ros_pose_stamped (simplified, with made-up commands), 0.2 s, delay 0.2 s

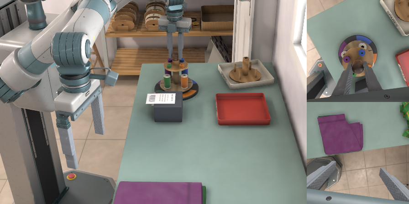R 514 -506 366, 0 0 -100, 0 -100 0, 128. L 433 383 170, 0 -1 -100, 100 1 0, 31. Base. Camera 1014 -1248 1031, -33 78 -53, 93 36 -5
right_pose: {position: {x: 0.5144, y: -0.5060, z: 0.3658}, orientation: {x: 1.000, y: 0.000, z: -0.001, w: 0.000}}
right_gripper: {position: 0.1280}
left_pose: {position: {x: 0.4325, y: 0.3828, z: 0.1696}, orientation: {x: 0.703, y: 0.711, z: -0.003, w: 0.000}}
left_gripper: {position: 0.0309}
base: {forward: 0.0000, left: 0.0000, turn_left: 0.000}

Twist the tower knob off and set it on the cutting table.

right_pose: {position: {x: 0.5147, y: -0.5058, z: 0.3656}, orientation: {x: 1.000, y: 0.000, z: -0.001, w: 0.000}}
left_pose: {position: {x: 0.4325, y: 0.3829, z: 0.1704}, orientation: {x: 0.576, y: 0.817, z: -0.004, w: 0.001}}
left_gripper: {position: 0.0002}
base: {forward: 0.0000, left: -0.0001, turn_left: 0.000}
